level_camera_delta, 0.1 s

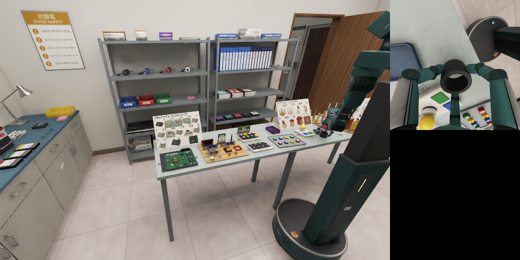R 1196 761 1333, -10 99 -9, -72 -13 -68, 50, tips 0 -33 151, 29 17 151, -29 17 151. Base. Camera 810, -1 46 89, 100 2 0

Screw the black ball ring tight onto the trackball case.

R485463515500494500485t500526489i468482483m532482482 B500500500
